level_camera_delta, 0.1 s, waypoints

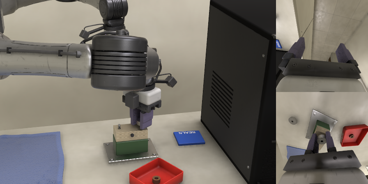R 14 555 1025, 0 100 0, 73 0 -69, 24. L -75 489 1341, 0 100 0, -23 0 97, 94. Camera 650, 0 42 91, 100 -1 0

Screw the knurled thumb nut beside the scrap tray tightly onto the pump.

R500500501500555500494 L500500500500500500500
